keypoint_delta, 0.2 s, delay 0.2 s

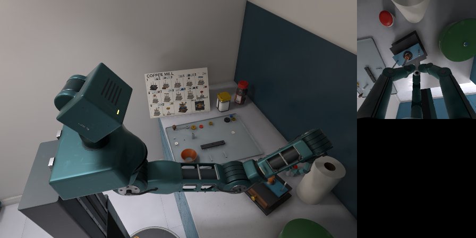R 410 719 474, 0 100 1, -44 1 -90, 10, tips 0 -12 152, 12 7 151, -13 7 153. Base. Camera 991, -3 68 73, 100 4 0

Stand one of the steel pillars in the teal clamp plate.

R507513493497501489506501507t499507497i493497497m509492495 B500500500
